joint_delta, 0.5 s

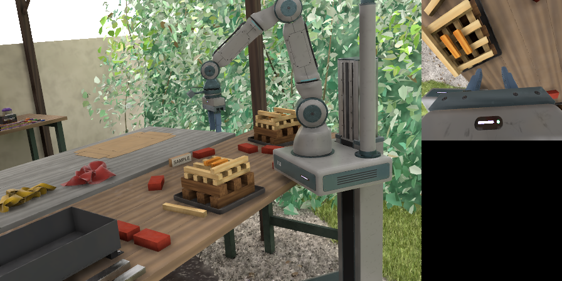R joints 27 5 4 124 -1 50 -29, 397 -143 238, 0 -1 -100, 12 -99 1, 44. Torso joints 548. Base. Camera 878 1402 585, -28 -93 -24, -95 30 -9

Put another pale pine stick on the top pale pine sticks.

R586471410537509496533500 B500500500
